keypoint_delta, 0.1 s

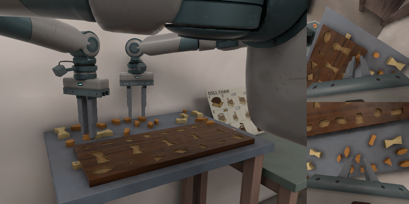R -65 268 911, 0 100 0, -98 0 -18, 40. L -193 257 669, 0 100 0, -92 0 39, 17. Base. Camera 318, 0 23 97, 100 0 0

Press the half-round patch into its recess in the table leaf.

R502500501 L501500500509500497491500505 B500500500
